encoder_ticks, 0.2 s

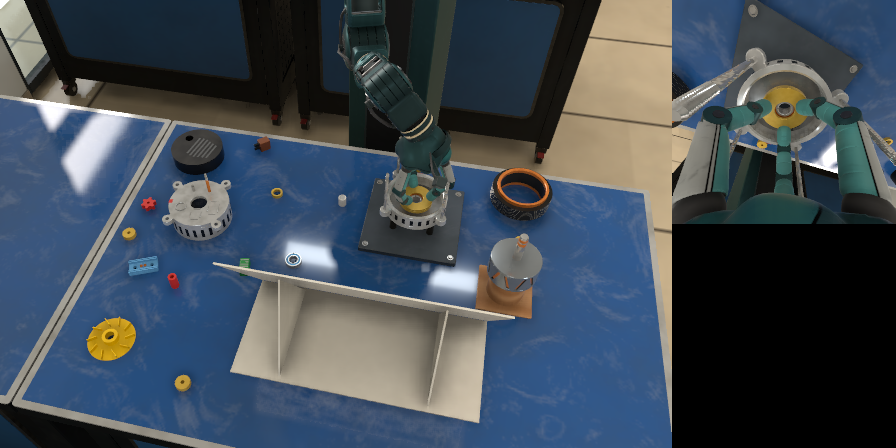R joints -40 12 106 36 -97 125, 335 294 93, 0 0 -100, 27 -96 0, 34, tips 0 -26 152, 22 13 152, -21 12 152. Torso joints 724. Base. Camera 1080 605 981, -52 -35 -78, -55 84 -1
1598,2188,3248,2461,942,3475,34,0,-26,152,22,13,152,-21,12,152,724,0,0,2048

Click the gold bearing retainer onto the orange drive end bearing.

1599,2184,3241,2460,951,3468,37,0,-27,152,24,13,153,-24,13,153,724,0,0,2048
